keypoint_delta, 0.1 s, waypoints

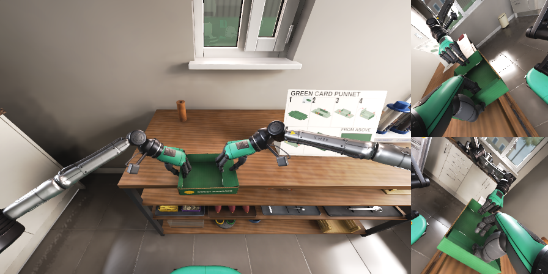R 85 442 314, -23 97 -2, -97 -23 -4, 24, tips 14 29 123, 24 68 125, 6 68 125, -10 40 66, -21 39 59. L -98 478 313, 11 99 1, -99 11 -1, 3, tips 16 -40 122, 25 -58 125, 10 -58 124, -10 -43 56, -22 -42 51. Base. Head 0 35. Camera 508, 0 67 75, 100 0 0

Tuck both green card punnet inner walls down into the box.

R461528498622484505549524502t496464500i500500500m500500500r500500500l500500500 L500501502504500498495501498t500476489i496515493m495516490r500500499l500500500 B500500500 E503497
